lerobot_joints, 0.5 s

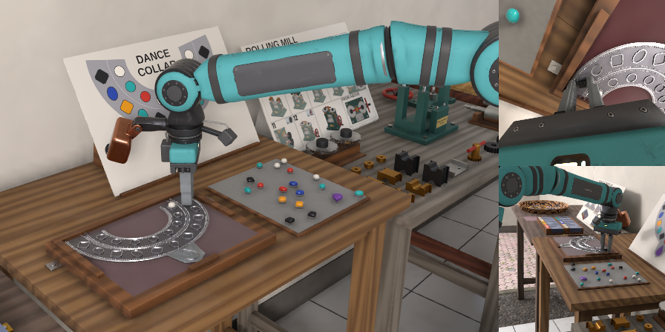R joints -13 23 80 0 77 -13, 863 180 857, 0 0 -100, -44 90 0, 20. Camera 255 1126 1450, 40 -81 -43, -89 -45 1
{"j1.pos": -12.6, "j2.pos": 23.1, "j3.pos": 80.3, "j4.pos": 0.2, "j5.pos": 76.5, "j6.pos": -13.5, "grip.pos": 18}

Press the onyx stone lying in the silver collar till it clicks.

{"j1.pos": -12.6, "j2.pos": 22.9, "j3.pos": 78.9, "j4.pos": 0.2, "j5.pos": 78.0, "j6.pos": -13.5, "grip.pos": 18}
